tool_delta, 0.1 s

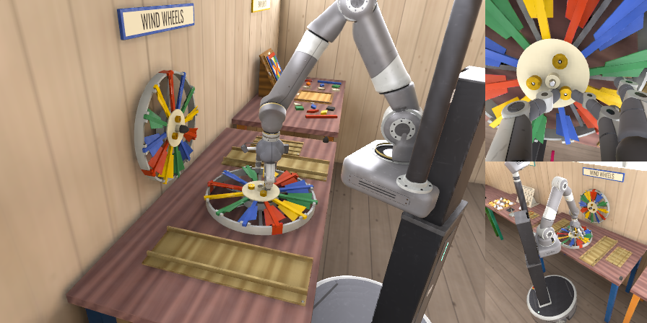R 108 638 1089, 0 100 2, -3 -2 100, 19, tips 0 -23 175, 30 95 176, 0 19 177, -30 98 175. Base. Camera 1520, 1 46 89, 100 -2 0

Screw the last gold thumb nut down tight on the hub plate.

R501501500500500499503t500498500i500500500m500502500r500501500 B500500500
